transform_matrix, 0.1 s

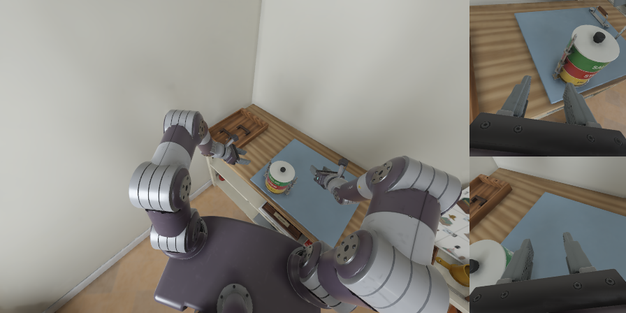R 492 -269 1015, 80 13 -59, 15 -99 -2, 48. L 486 86 993, 39 -69 -61, -87 -50 1, 52. Base. Camera 13 19 1657, 57 15 -81, 26 -97 0
right matrix: 0.583 0.150 0.799 0.492 0.069 -0.988 0.135 -0.269 0.810 -0.023 -0.586 1.015; gripper: 0.048
left matrix: 0.308 -0.867 0.392 0.486 -0.524 -0.498 -0.691 0.086 0.794 0.007 -0.608 0.993; gripper: 0.052
base: 0.000 0.000 0.000

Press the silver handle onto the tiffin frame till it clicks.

right matrix: 0.594 0.005 0.805 0.500 -0.008 -1.000 0.012 -0.323 0.805 -0.014 -0.594 0.994
left matrix: 0.308 -0.867 0.391 0.487 -0.524 -0.498 -0.691 0.086 0.794 0.007 -0.608 0.993
